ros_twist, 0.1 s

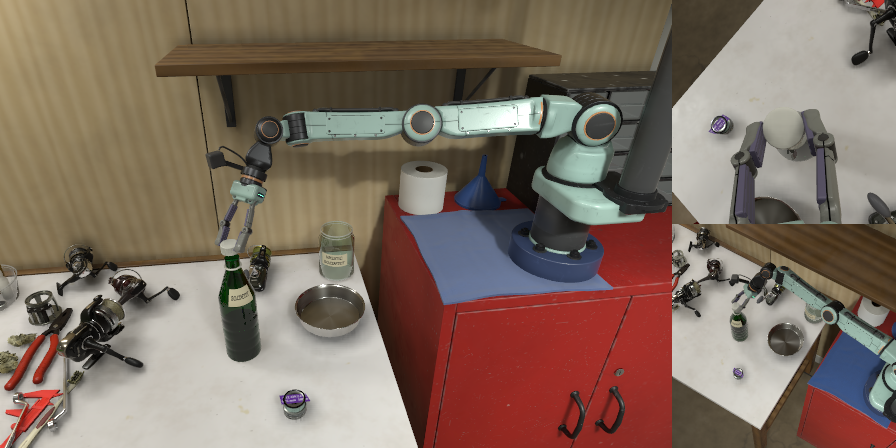R 629 12 256, 38 49 -79, 79 -61 0, 30. Camera 544 698 661, -12 -86 -49, -99 14 0

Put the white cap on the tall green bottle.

twist: {linear: {x: -0.010, y: 0.003, z: -0.050}, angular: {x: 0.00, y: 0.00, z: 0.00}}
gripper: {position: 0.000}
